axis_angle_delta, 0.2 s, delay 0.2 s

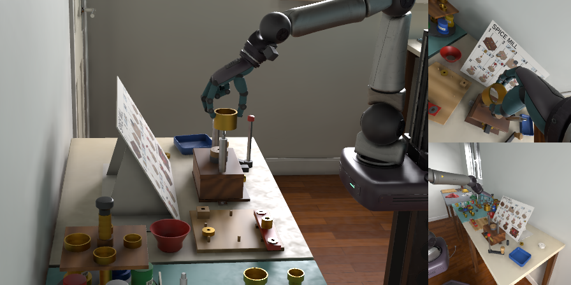R 519 127 251, 0 0 -100, 100 0 0, 51, tips 15 12 124, 24 78 125, 6 78 125, -11 43 56, -22 42 51. Base. Camera 776 1777 801, -13 -93 -35, -99 12 4

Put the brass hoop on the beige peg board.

position: 0.3 8.8 -6.2; rotation: 0.87 -0.22 0.43 0.1; gripper: 3.5; thumb: 0.2 3.1 -0.7; index: -0.1 -1.5 -0.2; middle: 0.0 -1.6 -0.5; ring: 0.0 0.0 0.0; little: 0.0 0.0 0.0
base: 0.0 0.0 0.0
